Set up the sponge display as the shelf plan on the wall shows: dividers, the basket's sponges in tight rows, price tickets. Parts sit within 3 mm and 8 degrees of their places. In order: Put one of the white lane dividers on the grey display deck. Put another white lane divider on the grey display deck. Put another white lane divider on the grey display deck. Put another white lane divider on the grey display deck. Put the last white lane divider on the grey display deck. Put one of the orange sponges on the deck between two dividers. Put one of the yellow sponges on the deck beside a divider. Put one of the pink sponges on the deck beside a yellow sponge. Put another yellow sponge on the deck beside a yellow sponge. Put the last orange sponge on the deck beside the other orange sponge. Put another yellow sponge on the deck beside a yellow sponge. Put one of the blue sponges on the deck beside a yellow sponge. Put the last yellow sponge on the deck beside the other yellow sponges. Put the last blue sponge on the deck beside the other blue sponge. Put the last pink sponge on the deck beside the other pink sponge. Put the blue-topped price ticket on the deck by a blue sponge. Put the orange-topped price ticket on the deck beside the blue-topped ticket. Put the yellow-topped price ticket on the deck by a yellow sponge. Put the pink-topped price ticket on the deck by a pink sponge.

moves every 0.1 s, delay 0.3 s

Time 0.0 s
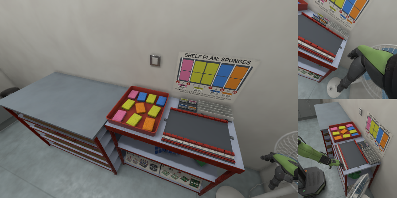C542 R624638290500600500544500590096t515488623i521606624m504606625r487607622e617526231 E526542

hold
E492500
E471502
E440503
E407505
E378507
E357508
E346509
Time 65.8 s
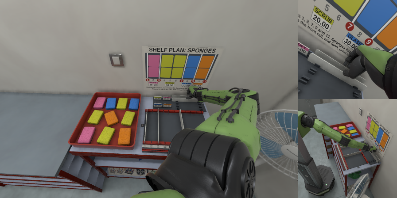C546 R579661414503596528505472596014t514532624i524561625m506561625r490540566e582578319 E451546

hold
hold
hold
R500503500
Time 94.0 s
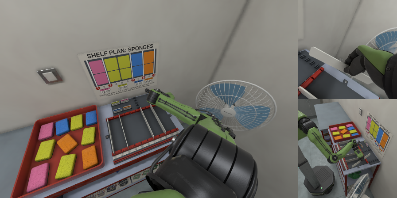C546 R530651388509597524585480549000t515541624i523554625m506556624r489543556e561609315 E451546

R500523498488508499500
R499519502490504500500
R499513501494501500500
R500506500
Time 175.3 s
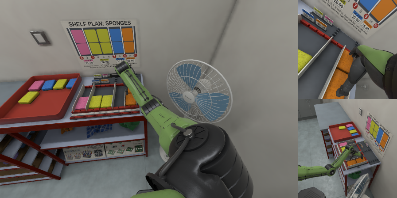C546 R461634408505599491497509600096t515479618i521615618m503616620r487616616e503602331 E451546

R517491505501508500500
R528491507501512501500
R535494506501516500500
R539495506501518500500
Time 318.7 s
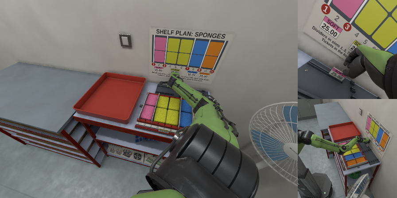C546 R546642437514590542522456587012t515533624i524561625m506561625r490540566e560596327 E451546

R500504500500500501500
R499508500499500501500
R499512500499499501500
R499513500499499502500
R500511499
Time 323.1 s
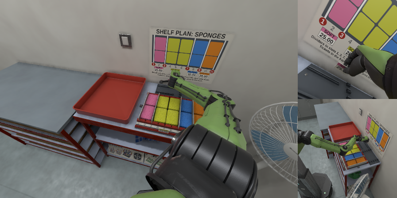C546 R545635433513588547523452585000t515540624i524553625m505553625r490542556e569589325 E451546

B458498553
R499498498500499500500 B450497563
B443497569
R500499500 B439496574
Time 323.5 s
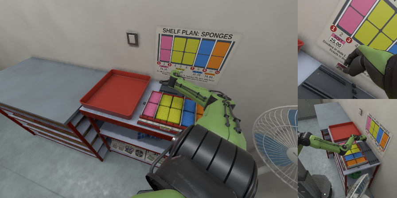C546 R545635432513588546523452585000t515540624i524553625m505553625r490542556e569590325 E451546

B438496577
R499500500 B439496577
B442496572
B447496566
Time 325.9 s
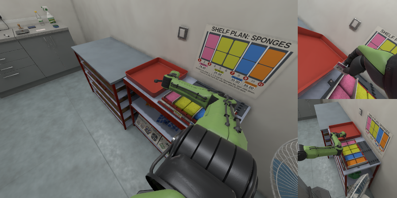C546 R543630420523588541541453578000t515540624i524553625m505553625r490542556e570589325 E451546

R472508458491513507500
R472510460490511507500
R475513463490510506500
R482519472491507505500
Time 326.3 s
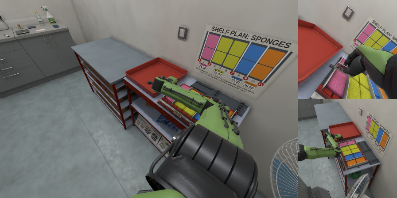C546 R535632403525593527561463571000t515539624i524553625m506552625r490543555e566596324 E451546

R489522482494504504500
R495519491497502503500
R498513497498501502500
R500507500
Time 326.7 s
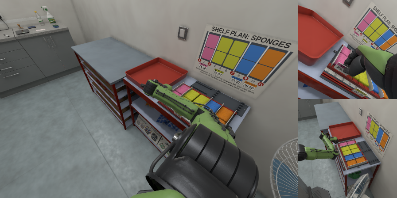C546 R526638389520597512571477566000t515539624i524553625m506552625r490543555e558606321 E451546

R499504500
hold
R500501500
hold
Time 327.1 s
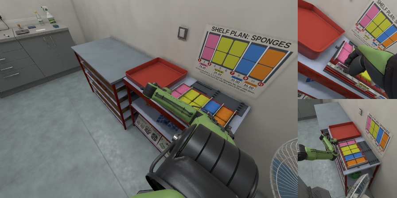C546 R526643387518598510573480566000t515539624i524553625m506552625r490543555e556608319 E451546

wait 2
R500502499
R500505499501500501500
R500508499t501514495i498494498
R500507499501500501500
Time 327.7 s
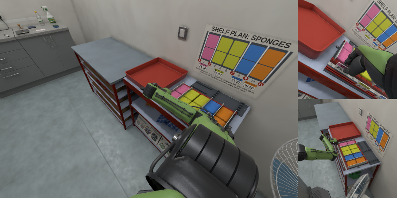C546 R525644387518598510573480566000t515539624i524553625m506552625r490543555e556609319 E451546

R500506499
R500504500
R500504500500500500500
R500504500
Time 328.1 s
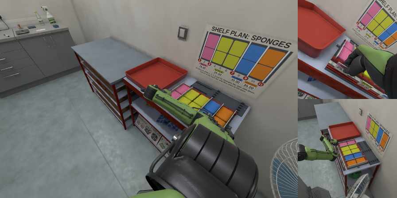C546 R526647387516598511573481566000t515539624i523553625m506552625r490543555e557609318 E451546

R500504500500500501500
R500503500
R500502500
hold
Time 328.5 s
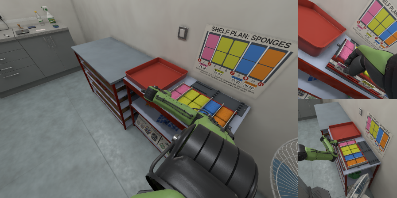C546 R526648387515598511573481566000t515539624i523553625m506552625r490543555e557610317 E451546

hold
hold
R499502499
R499503499t501511496i500495498m500495498
R500503499t500504499i500498499m500498499
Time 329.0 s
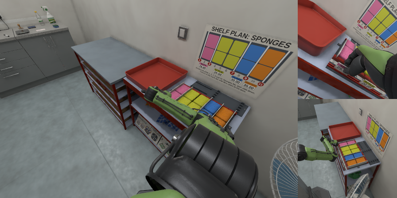C546 R526649387515598511573482566000t515539624i523553625m506553625r490543555e557610317 E451546

R500501500500500500500t500499500i500501500m500501500
Rt500498500i500502500m500502500
Rt500497500i500503500m500503500
Rt500496500i499505500m500504500
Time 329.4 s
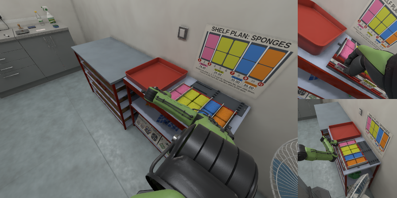C546 R526650387514598511573482566000t515539624i524553625m506553625r490543555e557610316 E451546

Rt500496500i500506500m500505500r500498505
Rm500504500r500499505
Rm500503500r500499505
Rr500499506
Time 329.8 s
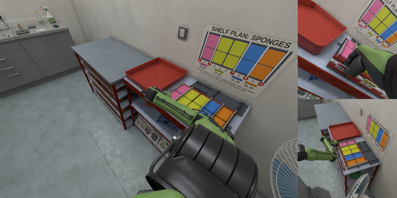C546 R526650387514598511573482566006t515536624i523556625m506556625r490543555e557610316 E451546

R500498500
R499489499500500499500r500499504
R499480499501500498500
R499475500501500497500
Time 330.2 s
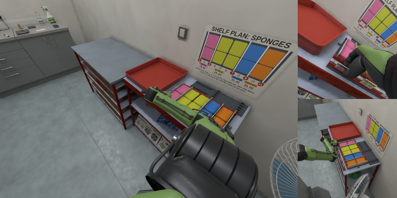C546 R526650387514598511573482566012t515533624i523561625m506560625r490541562e557610316 E451546

R500477500501500497500
R500485500
R500493500
hold
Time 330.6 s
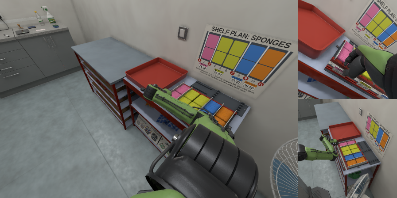C546 R525643387517598512573480566013t515533624i523561625m506561625r490540566e557608318 E451546

hold
hold
R497497494502498501500t500491500i500509500m500509500
R492494487504496502500t500483500i500517500m500517500
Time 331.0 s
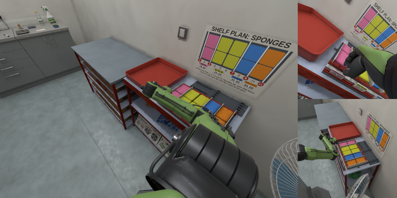C546 R525639387518598512572478566013t515533624i523561625m506561625r490540566e557607320 E451546

R487489478506493503500t500478500i500522500m500522500
R483485471507490504500
R482483467508488506500
R482483466508488507500
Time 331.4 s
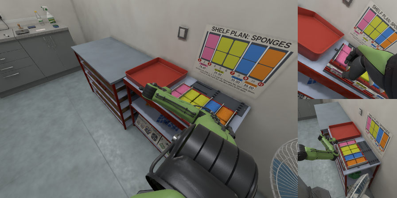C546 R523638384516597517570477567036t515522624i524573625m506573625r490540566e559607319 E451546

R484483466507488507500
R486482468505490506500
R491486475503494504500
R495490484501497503500
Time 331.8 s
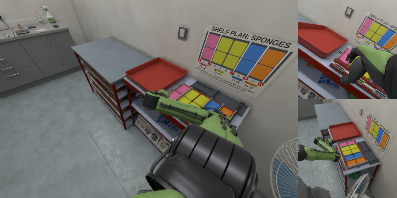C546 R516630371504595530560473575060t515509624i524584625m506584625r490540566e568604315 E451546

R497495492
R499498496
R499499498500500500500
hold
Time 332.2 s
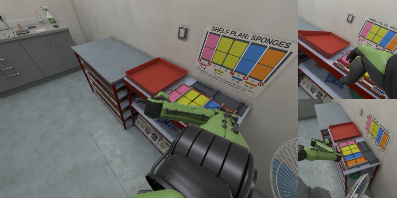C546 R512625362496594535555473579060t515509624i524584625m506584625r490540566e572600315 E451546

hold
R500500500
hold
hold
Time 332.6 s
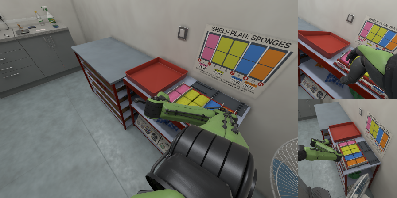C546 R512624361496594535555473579060t515509624i524584625m506584625r490540566e572600315 E451546

hold
hold
hold
hold
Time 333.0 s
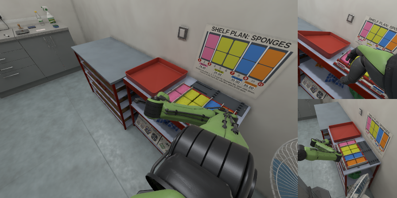C546 R512624361496594535555473579060t515509624i524584625m506584625r490540566e572600315 E451546

hold
hold
hold
hold
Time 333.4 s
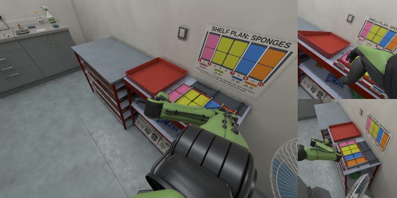C546 R512624361496594535555473579060t515509624i524584625m506584625r490540566e572600315 E451546

done
